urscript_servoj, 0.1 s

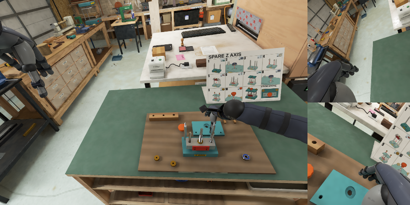R joints 11 36 -29 96 7 -63 69, 533 -304 64, 8 13 -99, 85 -53 0, 96, tips 15 -9 124, 21 103 125, 4 104 126, -12 104 121, -27 99 105. L joints 85 45 -56 102 62 -97 46, 584 221 497, 0 0 -100, -100 0 0, 96, tips 15 12 123, 21 -106 124, 4 -106 125, -13 -107 122, -28 -104 102. Torso joints 906. Base. Camera 188 97 646, 72 -26 -64, -44 -89 -13
servoj([0.1851, 0.6322, -0.4988, 1.6682, 0.1156, -1.0978, 1.2033]) # right
rq_move(0) # right
set_thumb([0.015, -0.009, 0.124]) # right
set_index([0.021, 0.103, 0.125]) # right
set_middle([0.004, 0.104, 0.126]) # right
set_ring([-0.012, 0.104, 0.121]) # right
set_little([-0.027, 0.099, 0.105]) # right
servoj([1.4786, 0.7900, -0.9781, 1.7791, 1.0899, -1.6855, 0.8084]) # left
rq_move(0) # left
set_thumb([0.015, 0.012, 0.123]) # left
set_index([0.021, -0.106, 0.124]) # left
set_middle([0.004, -0.106, 0.125]) # left
set_ring([-0.013, -0.107, 0.122]) # left
set_little([-0.028, -0.104, 0.102]) # left
set_torso([0.906])
set_base([0.000, 0.000, 0.0000])

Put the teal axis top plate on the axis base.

servoj([0.1838, 0.6278, -0.5003, 1.6584, 0.1101, -1.0888, 1.2045]) # right
set_little([-0.028, 0.102, 0.103]) # right
servoj([1.4789, 0.7891, -0.9784, 1.7787, 1.0896, -1.6858, 0.8086]) # left
set_base([0.000, 0.000, 0.0003])
